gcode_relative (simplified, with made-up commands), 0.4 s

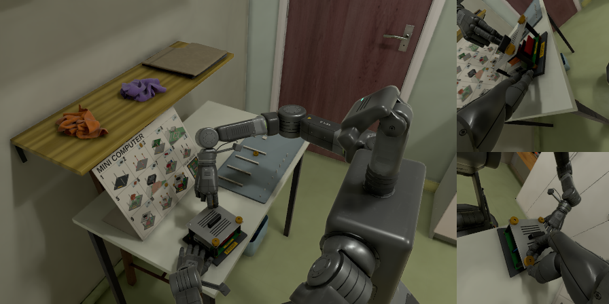R 486 -34 98, 0 -1 -100, -50 87 0, 13, tips 10 33 124, 25 62 125, 7 60 125, -10 40 60, -21 40 54. L 426 193 -10, 20 0 -98, -35 93 -7, 30, tips 55 -104 74, 27 -143 97, 5 -153 102, -18 -145 97, -40 -123 85. Base. Camera 43 653 990, 37 -67 -64, -87 -49 0

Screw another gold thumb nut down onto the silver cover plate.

T1 G91 G1 X0.4 Y0.7 Z-0.9 A0.1 B-0.4 C-8.5 S0.0
T1 M100 (thumb) 2.5 0.6 -0.5
T1 M100 (middle) -0.9 -0.6 -1.0
T1 M100 (ring) 0.1 0.5 -1.4
T1 M100 (little) -0.4 0.0 -1.1
T2 G91 G1 X0.2 Y0.4 Z-0.2 A0.0 B0.0 C0.0 S14.8
T2 M100 (index) -0.8 1.5 1.1
T2 M100 (middle) -1.0 0.0 0.8
